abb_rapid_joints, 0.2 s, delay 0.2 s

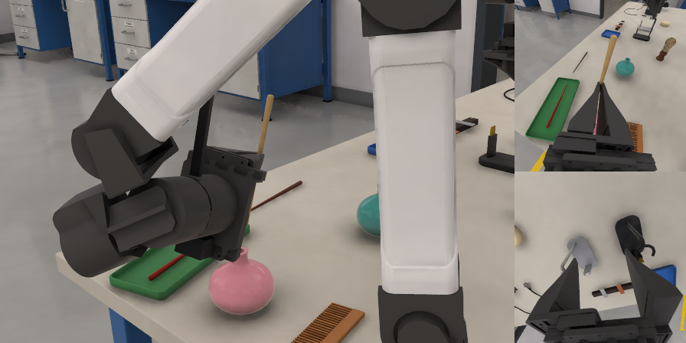R joints 1 27 73 83 91 0, 398 -296 916, -4 -2 -100, -2 100 -2, 75. L joints -46 4 128 73 21 53, 317 320 968, 57 -76 -33, -82 -54 -17, 4. Camera -254 651 1206, 81 -47 -36, -52 -85 -5
T_ROB_R: MoveAbsJ [1.4,27.1,72.6,82.7,91.3,0.3], vmax, fine, tool0;
T_ROB_R: g_MoveTo 75.0;
T_ROB_L: MoveAbsJ [-46.2,3.9,128.0,73.1,21.1,53.2], vmax, fine, tool0;
T_ROB_L: g_MoveTo 3.7;

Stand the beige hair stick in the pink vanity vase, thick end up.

T_ROB_L: MoveAbsJ [-51.5,0.5,131.3,72.4,20.6,62.9], vmax, fine, tool0;
T_ROB_L: g_MoveTo 0.0;
